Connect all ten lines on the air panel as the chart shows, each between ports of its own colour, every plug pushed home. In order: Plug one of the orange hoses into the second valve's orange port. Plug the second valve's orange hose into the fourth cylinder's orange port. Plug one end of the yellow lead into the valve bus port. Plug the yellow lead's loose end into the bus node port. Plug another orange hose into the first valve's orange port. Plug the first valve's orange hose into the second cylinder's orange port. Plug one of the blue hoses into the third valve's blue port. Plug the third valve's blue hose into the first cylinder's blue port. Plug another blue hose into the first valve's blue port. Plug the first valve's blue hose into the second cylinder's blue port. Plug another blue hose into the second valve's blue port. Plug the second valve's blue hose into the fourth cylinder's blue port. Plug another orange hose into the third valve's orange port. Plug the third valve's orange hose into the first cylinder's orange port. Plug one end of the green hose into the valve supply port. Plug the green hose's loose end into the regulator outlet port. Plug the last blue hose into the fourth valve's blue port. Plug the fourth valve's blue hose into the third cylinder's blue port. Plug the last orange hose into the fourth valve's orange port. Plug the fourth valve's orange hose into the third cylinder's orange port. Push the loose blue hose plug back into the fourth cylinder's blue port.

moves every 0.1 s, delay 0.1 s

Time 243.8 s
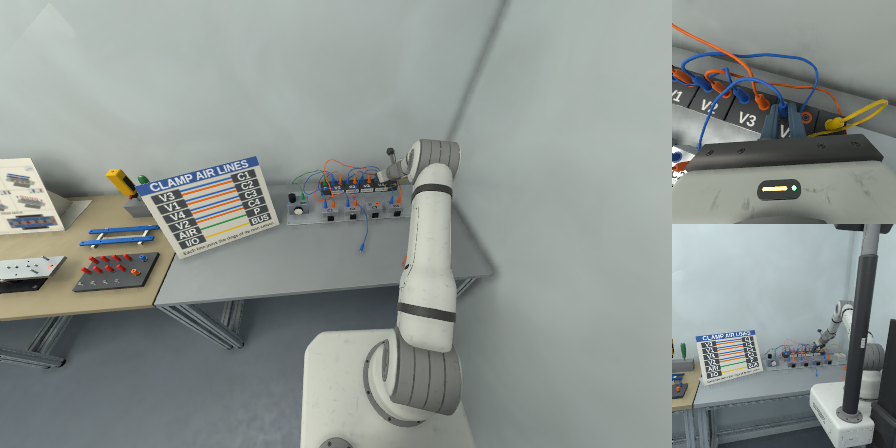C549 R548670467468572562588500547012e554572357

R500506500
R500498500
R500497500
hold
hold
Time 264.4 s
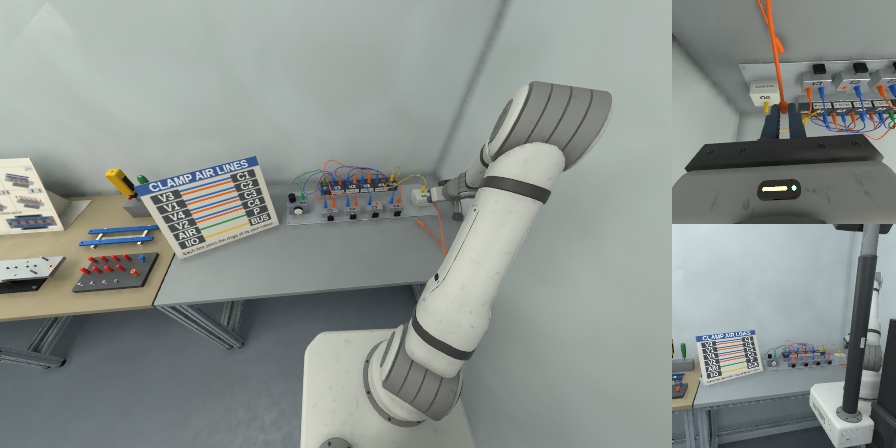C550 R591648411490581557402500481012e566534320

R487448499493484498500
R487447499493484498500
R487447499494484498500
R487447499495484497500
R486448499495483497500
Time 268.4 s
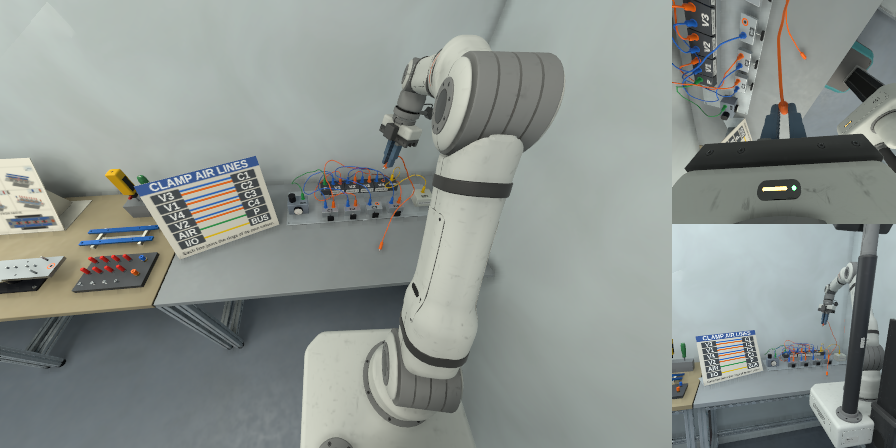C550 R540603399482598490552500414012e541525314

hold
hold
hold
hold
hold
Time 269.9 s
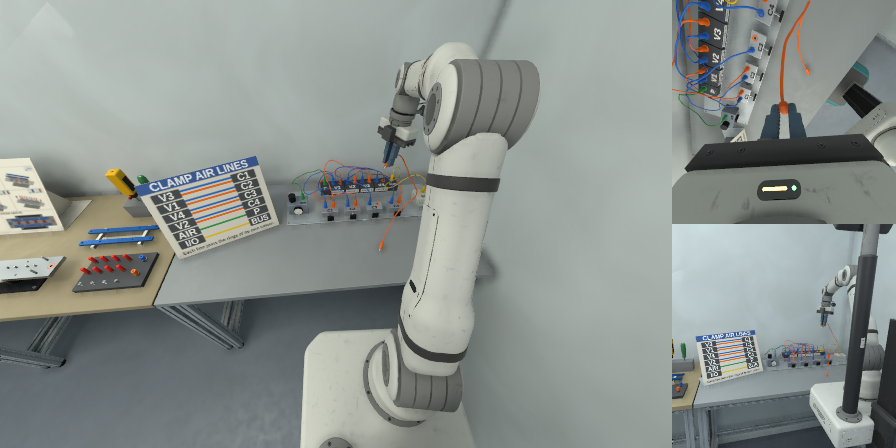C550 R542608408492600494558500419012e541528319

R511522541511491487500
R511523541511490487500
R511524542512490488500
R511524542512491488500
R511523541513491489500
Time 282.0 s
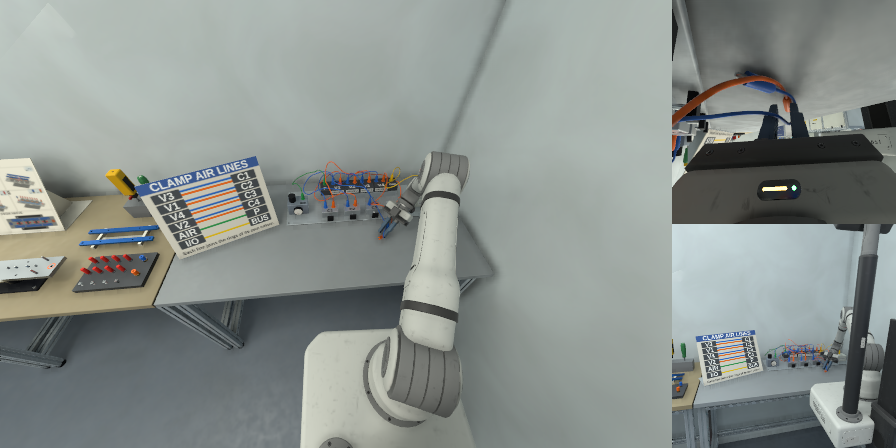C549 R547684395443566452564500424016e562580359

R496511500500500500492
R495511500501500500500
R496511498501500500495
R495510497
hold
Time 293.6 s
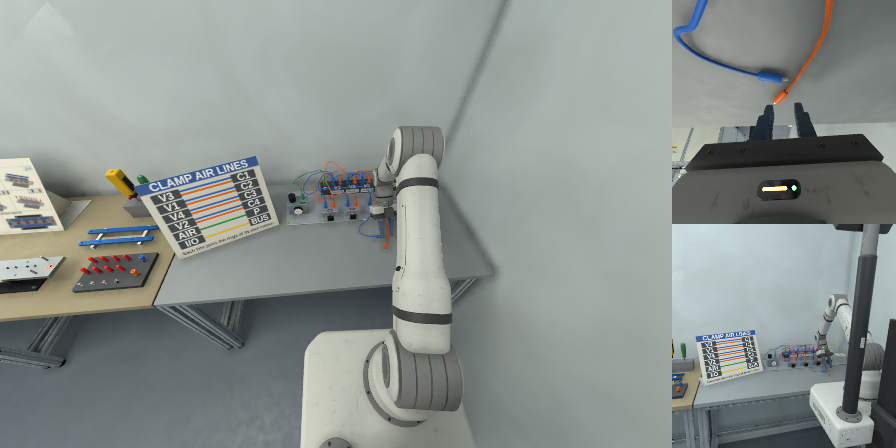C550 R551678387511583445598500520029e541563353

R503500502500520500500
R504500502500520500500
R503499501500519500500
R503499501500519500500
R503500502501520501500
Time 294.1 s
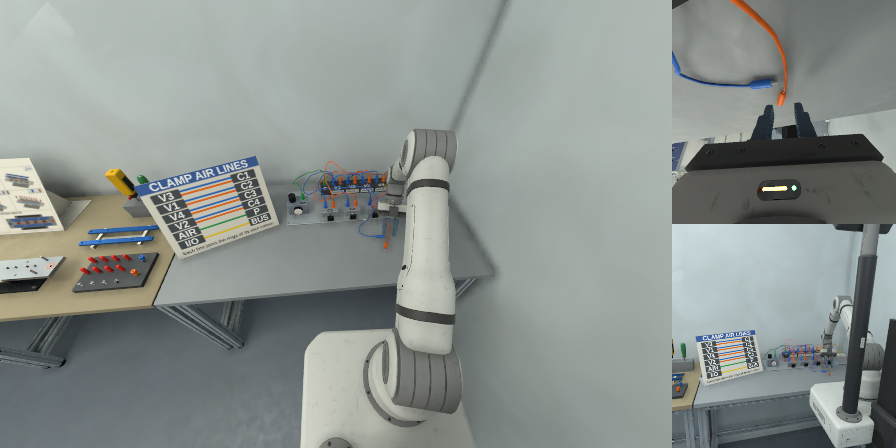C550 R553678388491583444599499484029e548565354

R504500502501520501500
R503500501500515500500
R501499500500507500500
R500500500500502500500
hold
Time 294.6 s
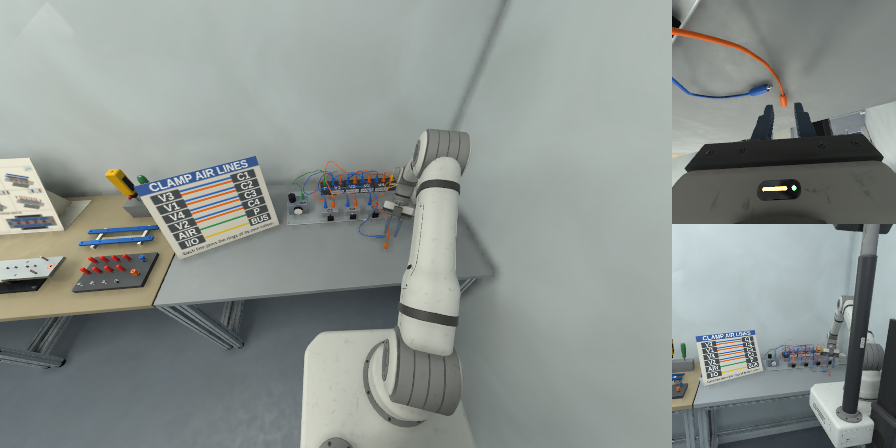C550 R554678389478583449592500460029e554564353

R500500499
R498501495497500502500
R494505488491500504500
R492509484487500506500
R492511485486500506500
R495511489489500505500
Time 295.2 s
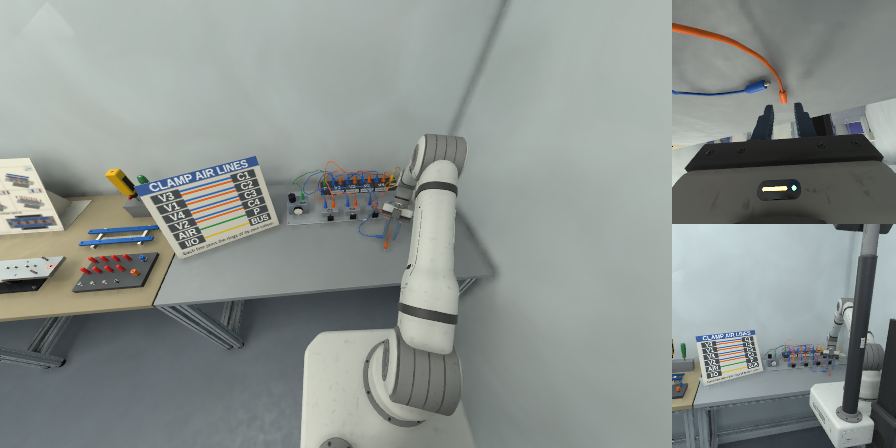C550 R552680385474577442591500459029e555569355

R497511494492500503500
R499511497496500502500
R500510498
R500507500
hold
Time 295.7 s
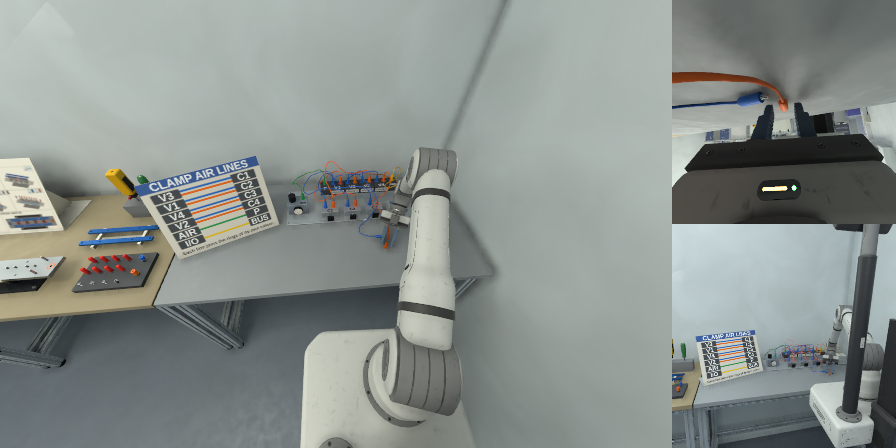C550 R550686381470566431591500460029e556578359

R500501500
R500500500500500500471
hold
hold
hold
hold
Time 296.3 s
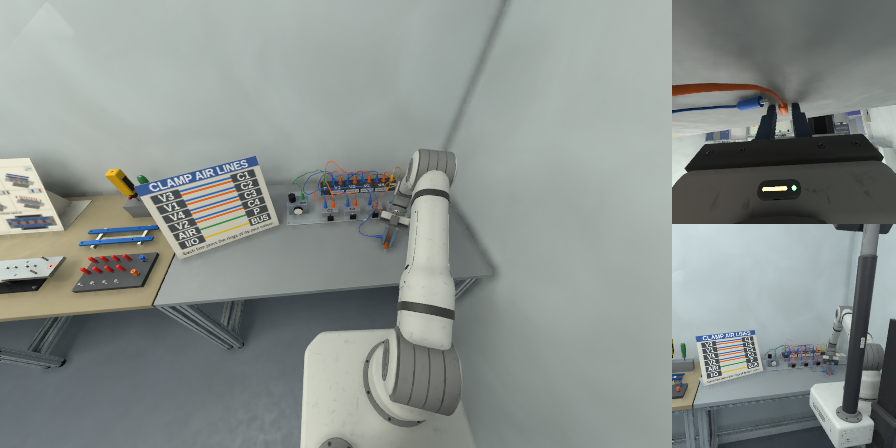C550 R550687381470566431591500460021e556579360

hold
hold
hold
R500486503502499499500
R501472506505499498500
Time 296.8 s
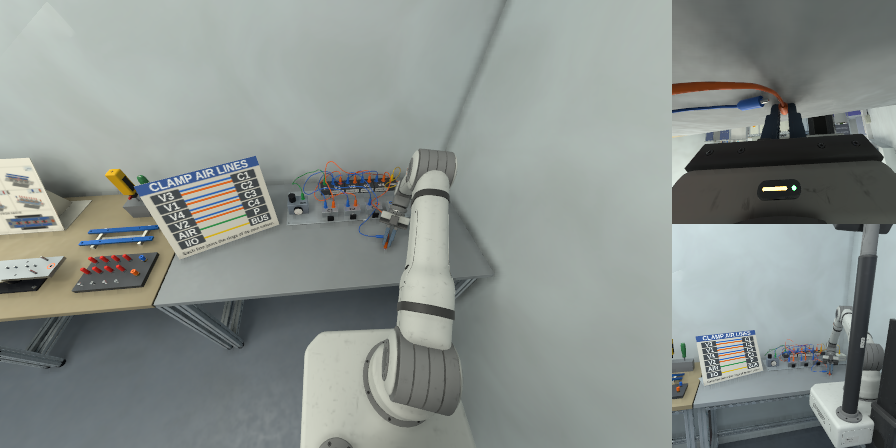C550 R550687381470566431591500460011e556579359

R500463507511498496500
R500463507515497495500
R500463509517497495500
R500464511518497495500
R499464513518497495500
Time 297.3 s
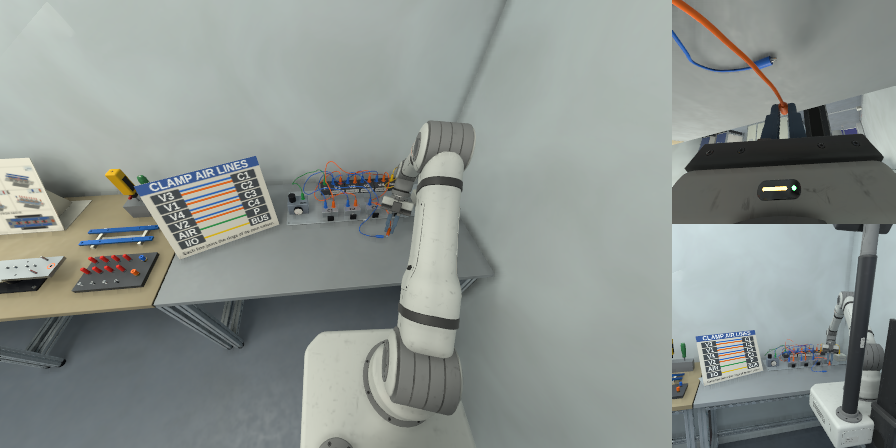C550 R551668386478583448593502464011e552559350

R498464513518497495500
R498465514518497495500
R499466515518497495500
R499466516518497495500
R498466517518497495500
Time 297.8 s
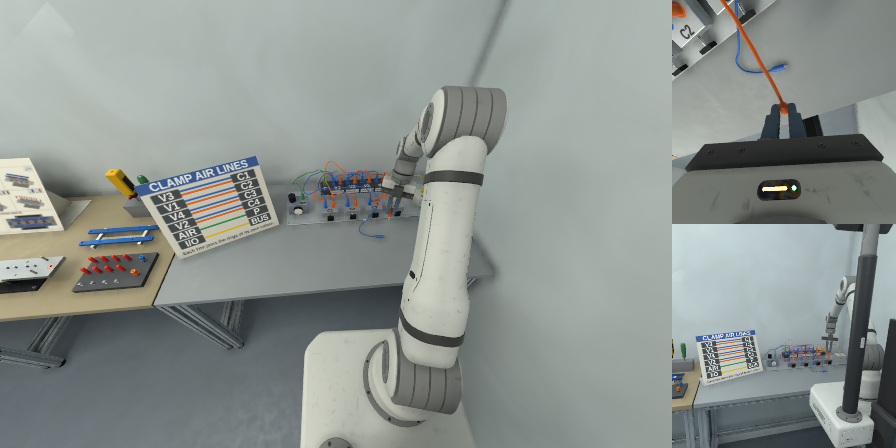C550 R550649394488597478595505470011e547539333

R498466518518497495500
R498468520518497495500
R498472524518498496500
R497477527518498496500
R498485532519497496500
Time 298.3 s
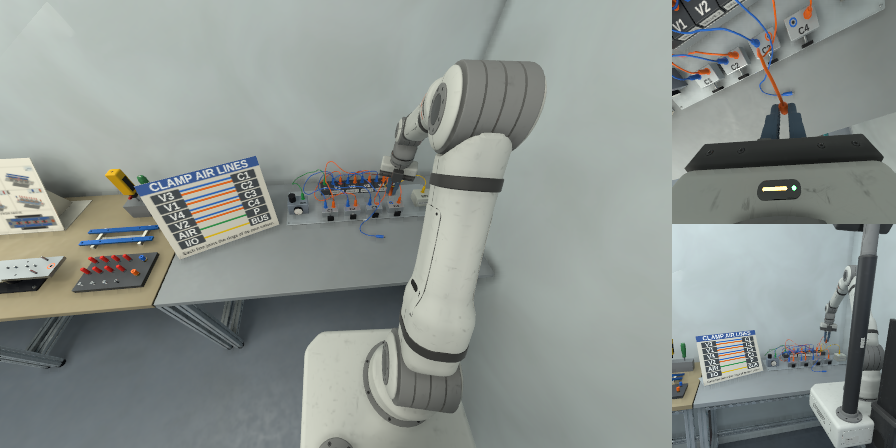C550 R549633405497599510597505477011e542528319

R498495534519497496500
R498508534519498496500
R498519532519498497500
R498526529519497497500
R499530525519497497500
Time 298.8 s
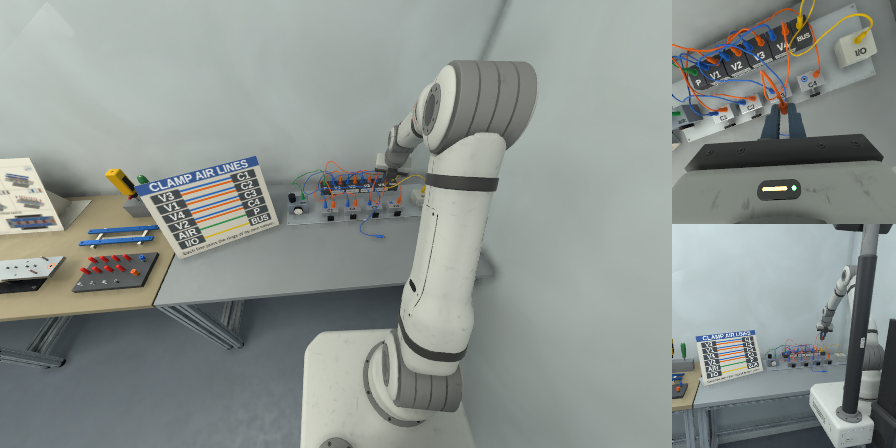C550 R548636422502590543598506483011e541528320

R499535522519498497500
R499539519517498496500
R499543514512498496500
R499544510507499496500
R499540506502500496500
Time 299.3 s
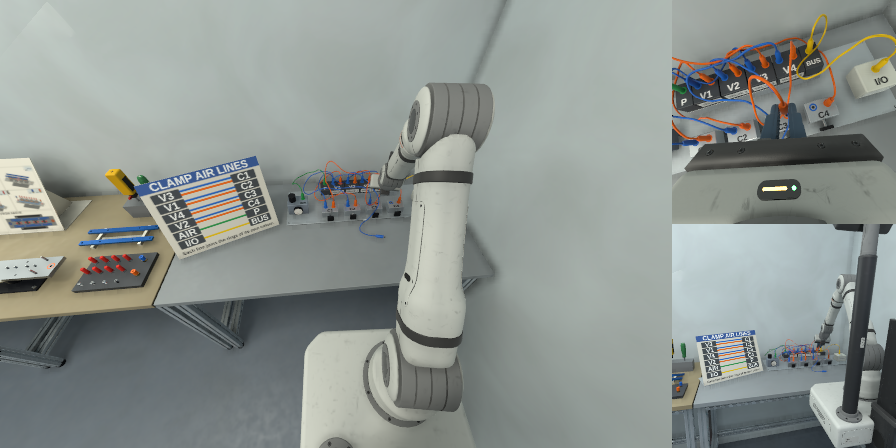C550 R547655432505575566599503489012e541537332

R499533504
R500526502
R500520501
R500512500
R500504500
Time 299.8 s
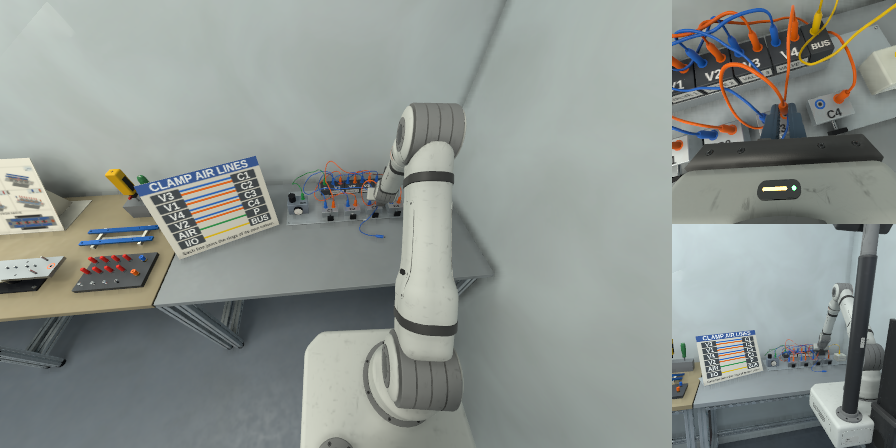C550 R546670434507574566599500489012e540548343

hold
hold
R497499500502500499500
R495500499504500499500
R496504499
R500509500
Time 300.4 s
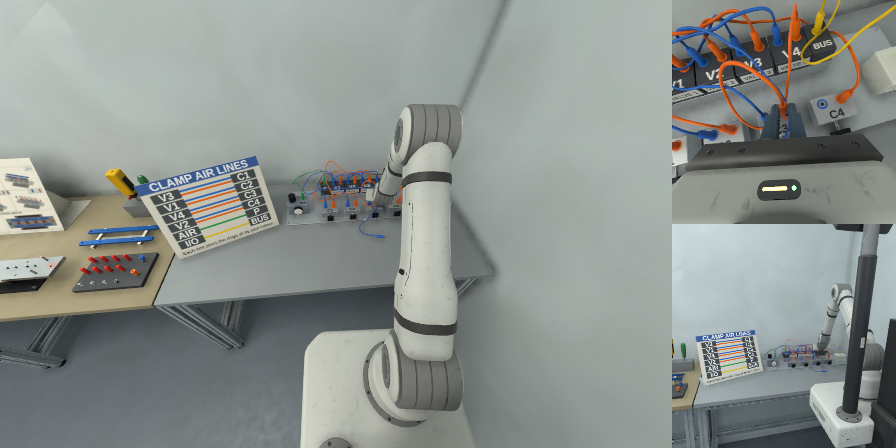C550 R545670434508573568599500489012e539549344

R504507501
R507503500
R505499499
R501499500
hold
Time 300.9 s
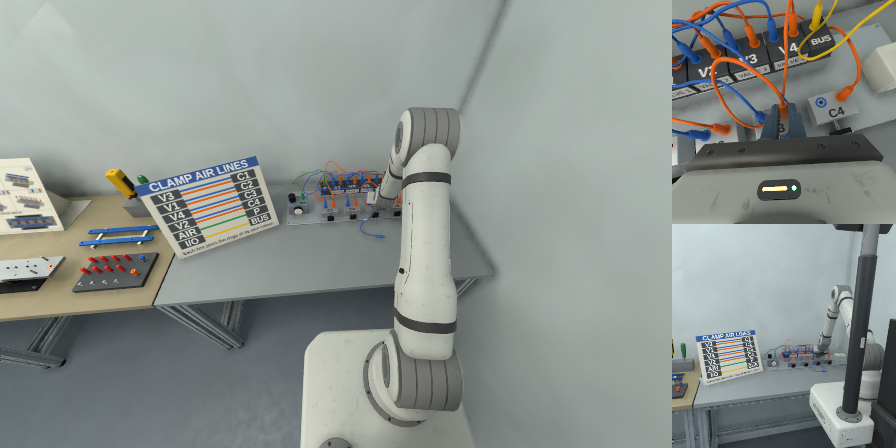C550 R547673434508572569599500489012e540551345

R499501500
R500503499
R500506499
R500508500
R500510500500500500500
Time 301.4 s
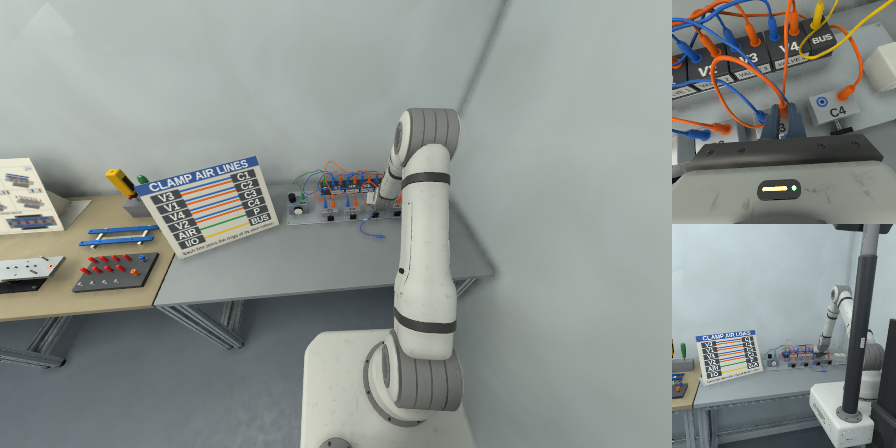C550 R547674434508572569599500489012e540551346

R500511500
R500513501
R501514501
hold
R501504500
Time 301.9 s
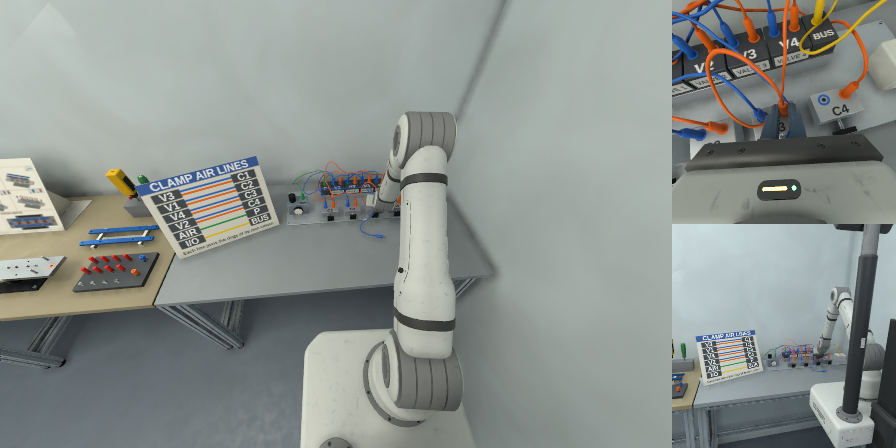C549 R547676434508570571599500489012e540553348

R501498500
R501497500
hold
hold
R500498499
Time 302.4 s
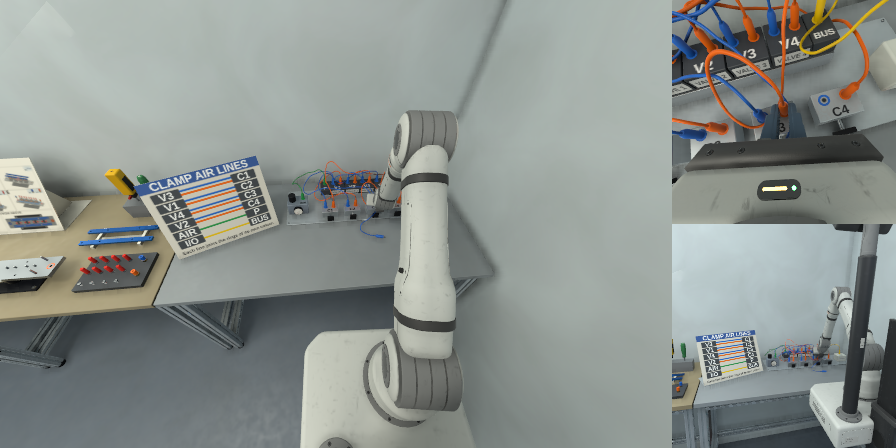C550 R547676434507572569599500489012e540552346

R500499499501500500510
R500500499
hold
hold
R500498498
R499487489
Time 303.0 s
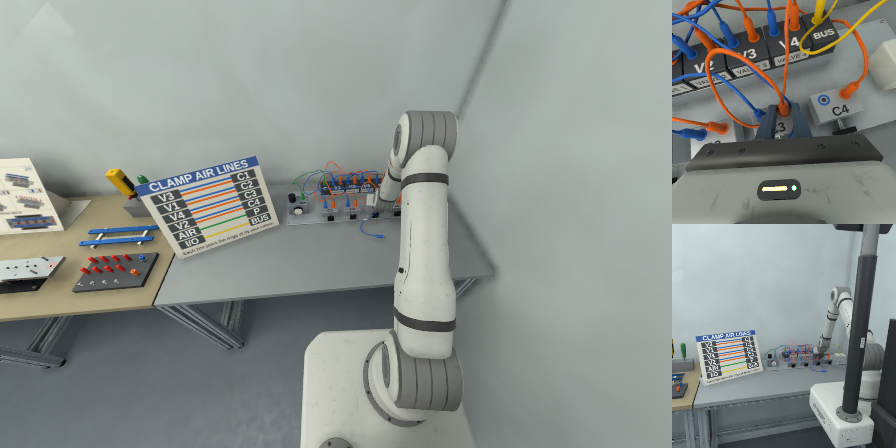C550 R547676434507572569599500489022e540553347

R498476480499499499500
R497476479494496497500
R498483485488492496500
R498489490484490496500
R499490490484489496507
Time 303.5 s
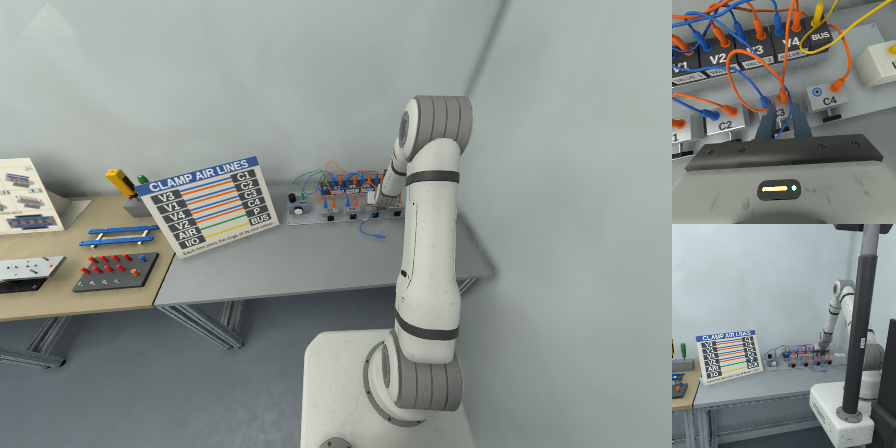C550 R546667426506577564600496495022e540543339

R498489489485487497500
R499490489486486498500
R498491489486486499500
R498493489486486498500
R498494488486487497500
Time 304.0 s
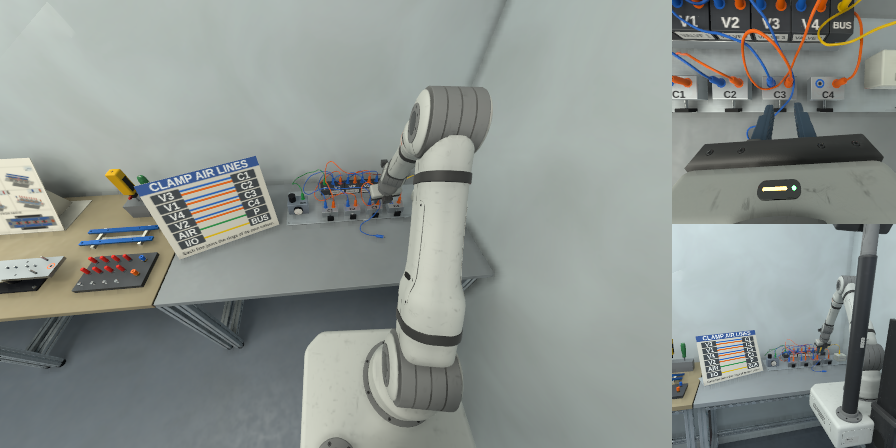C550 R545662421499590544598493517029e542539334

R498495487486487497500
R498497486487486496500
R497500486487486495500
R497502486487486495500
R497504485488486494500
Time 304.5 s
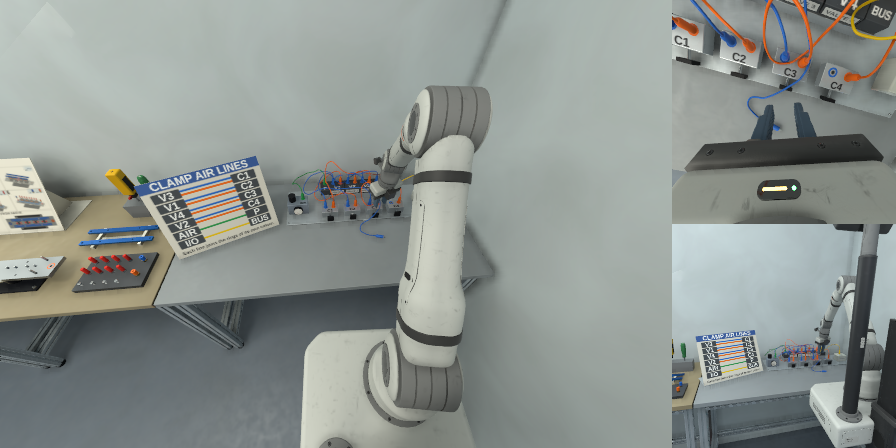C550 R544660414496598519590495543029e541539334

R497505486488485493500
R496506486489485493500
R497508487489486493500
R497509486490486492500
R496509487491485491500
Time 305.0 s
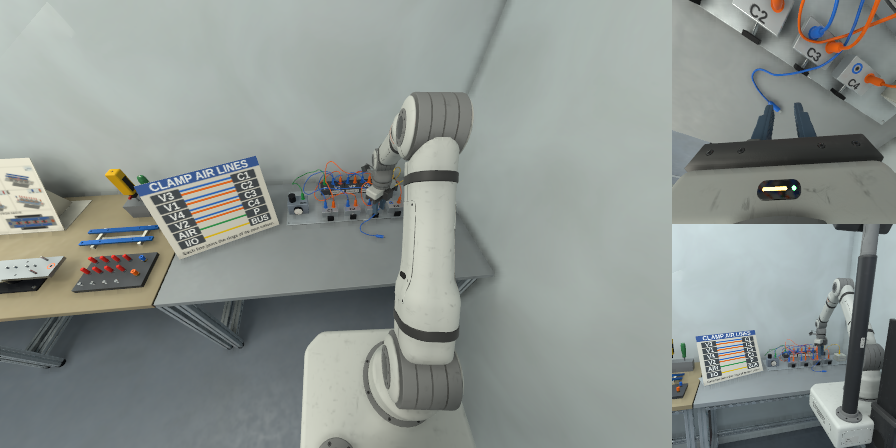C550 R542663406507600496573497568029e537542338

R496509487491485491500
R497510487491485491500
R497511487492485490500
R497511487493485489500
R497512488494485489500
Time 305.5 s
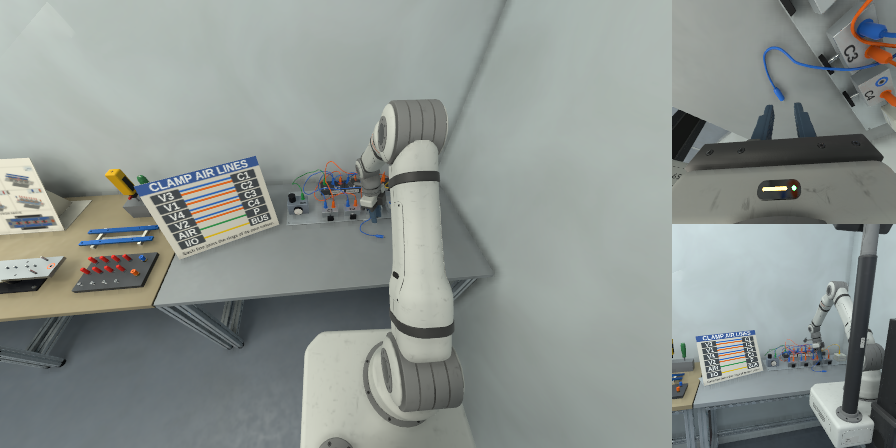C550 R540668399527595485551499586029e530546341

R498514490495485489500
R498515493496485489500
R498516495496484489500
R498515498497485489500
R499510499499491493500
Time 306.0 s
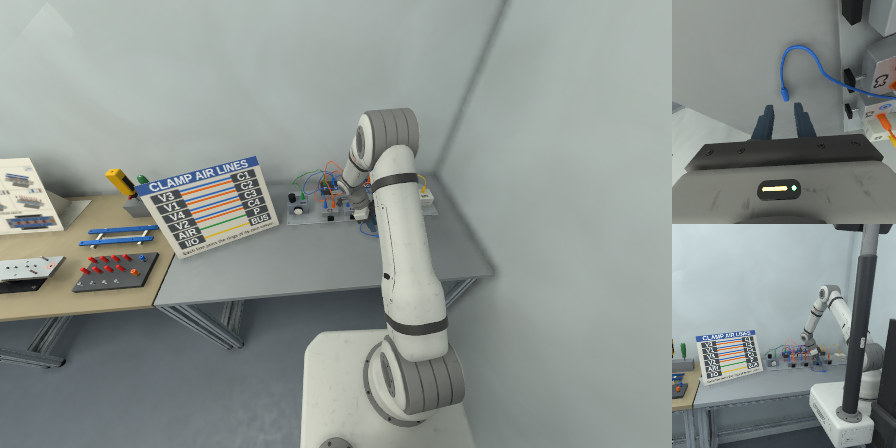C550 R539675395549586487525500597029e522552345

hold
hold
hold
R508504499499501494500
R516508498497501487500
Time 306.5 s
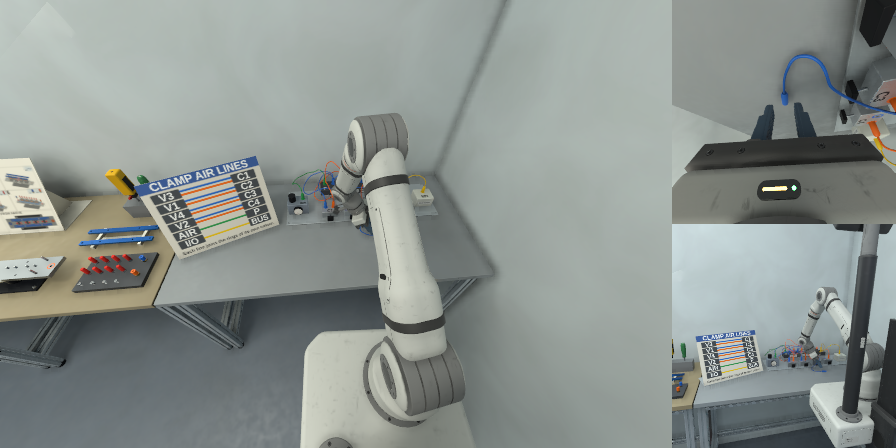C550 R539678394555583491517500599029e519554346

R517511498497501485500
R514511498498501487500
R509511498498501490500
R504511499499500493500
R501511500
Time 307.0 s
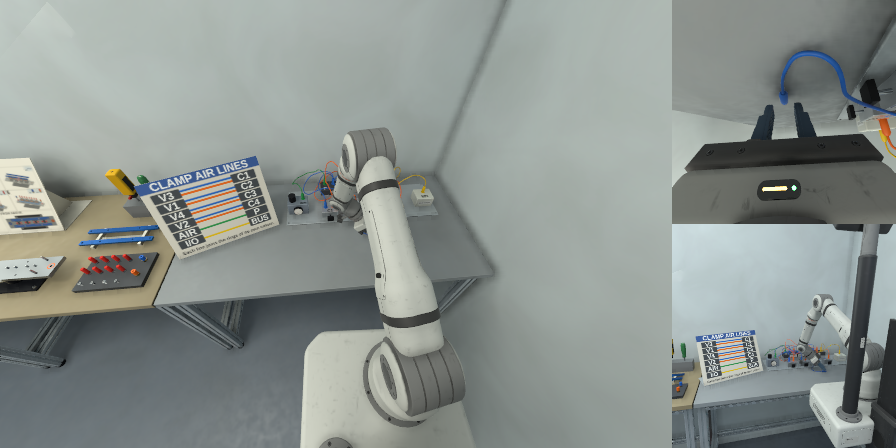C550 R546683394572568486519500598029e516564352

R501509500500500499500
hold
R500502500
hold
R500500500500500500471
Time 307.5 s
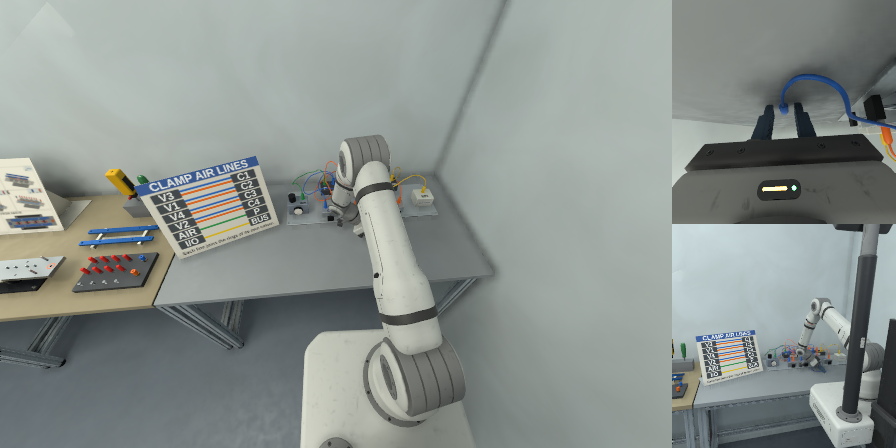C550 R547687394574566486518500598029e515568354

hold
hold
R500500500
hold
hold
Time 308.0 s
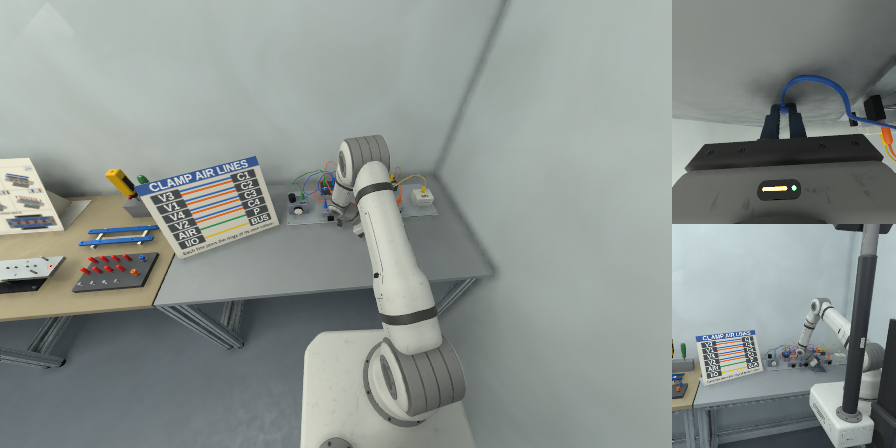C550 R547687393574566486519500598012e515568354

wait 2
R499485503501502503500
R498471506501504505500
R498463508502507510500
R498464508504509513500
R499464509505511515500
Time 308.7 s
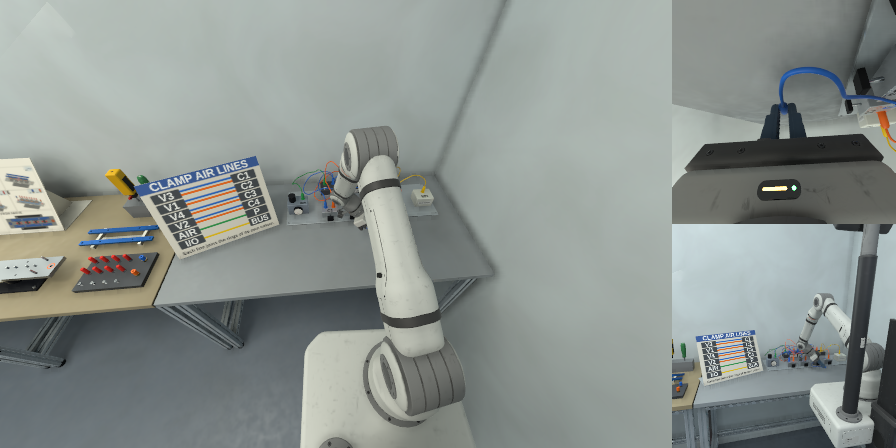C550 R546679395570570484522500597012e518560350

R501465510505511516500
R503465512506511516500
R504466513507511515500
R505466513507511514500
R506466514507511514500
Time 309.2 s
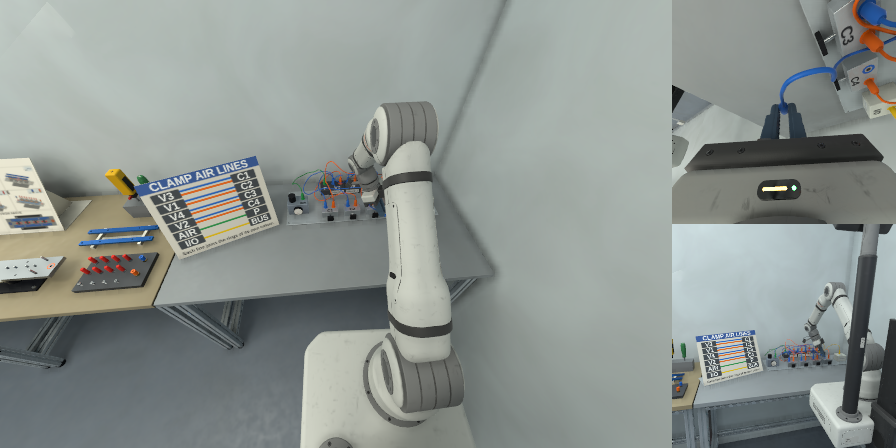C550 R546660401544588481541500591012e529546341

R507467515508511514500
R507468515509511514500
R508469516510511513500
R509470517510511513500
R510473519510511513500
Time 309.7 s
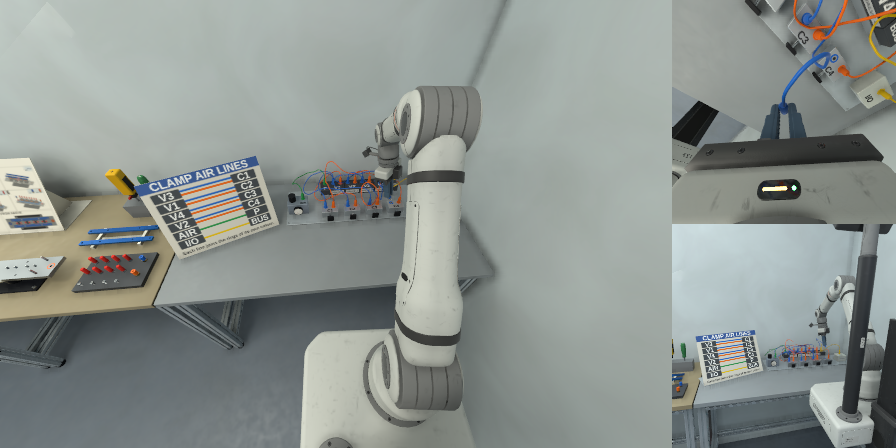C550 R549643409516598488559500581012e539538333

R512477523511511512500
R514487526512511511500
R515497528512511511500
R514510526513511511500
R512520523513511510500
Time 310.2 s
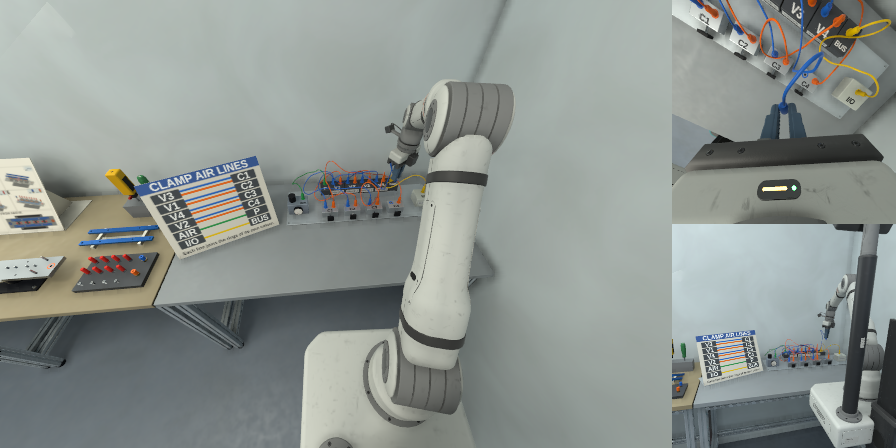C550 R555632421494600507574500567012e547537332

R510526519514511509500
R509528516514511509500
R508530513514511509500
R506531510515511508500
R503531507514510506500
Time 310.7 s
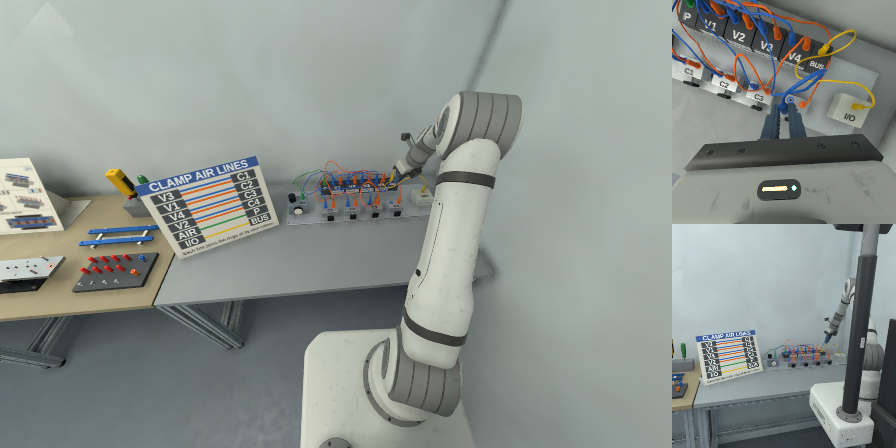C550 R562645432479591536587501549012e554542335

R502530504513510505500
R501526502511509505500
R501524500510507504500
R501522501508505502500
R501523501505504501500
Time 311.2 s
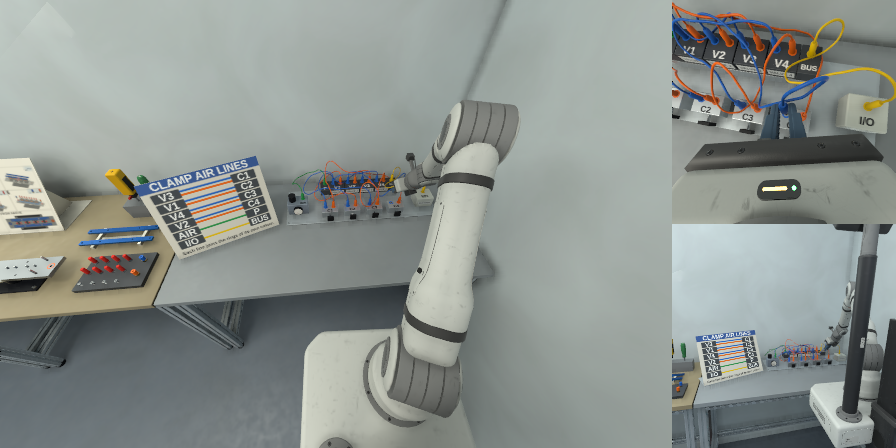C550 R563660435479578559594500534012e557546338

R500522502
R499520502
R499512501
R500504500
hold
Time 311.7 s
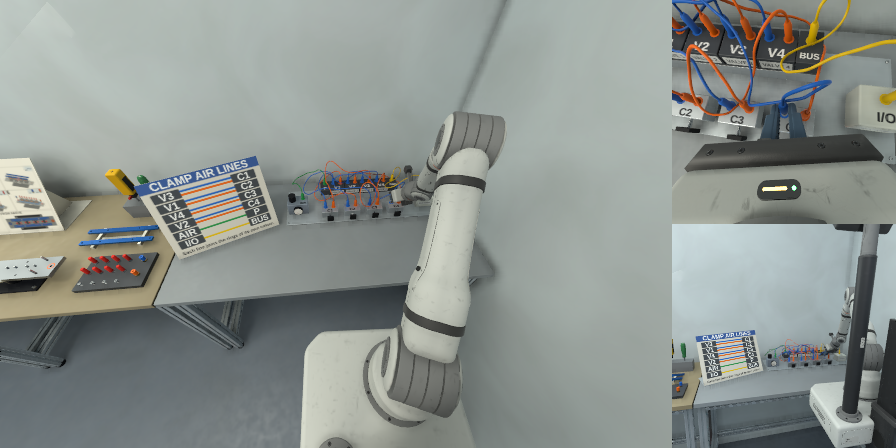C550 R563671435480575563595500530012e559552343

R500499500
R500500500501500500500
R499503500502500501500
R499506500503500501500
R500506500
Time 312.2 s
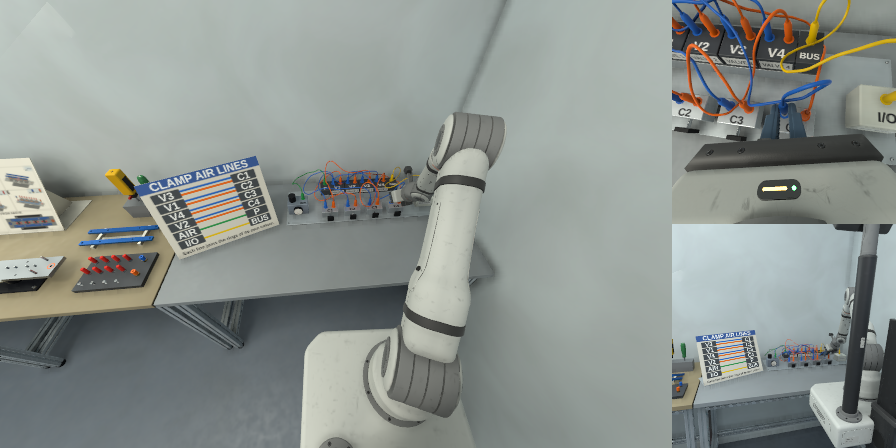C550 R563671436480574564595500531012e559553344

R500504500
R500504500
R500506500
R500508500
R500510500
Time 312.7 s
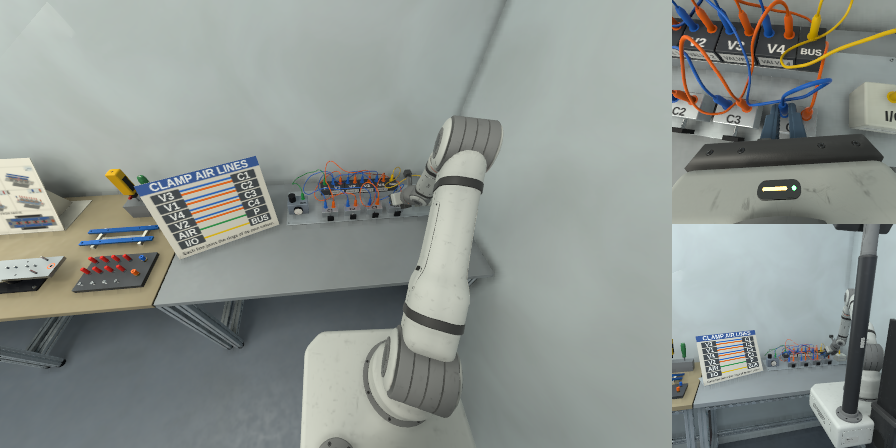C550 R563674436479573565595500531012e560555345

R500512500
R500514500
R500514501
hold
R500503500
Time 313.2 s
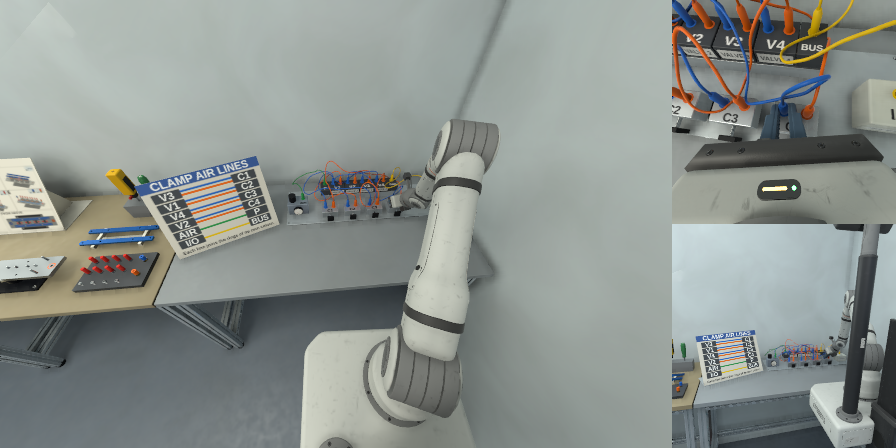C549 R563676436479572566595500531012e560557347

R500498500
R500496500
hold
hold
R500498499
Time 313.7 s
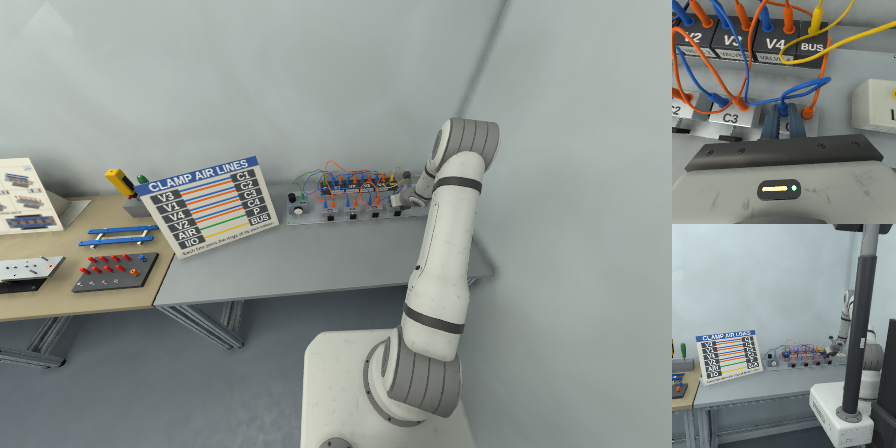C550 R563676436480574565595500530012e560556346

R500499499501500501510
hold
hold
hold
R500499498
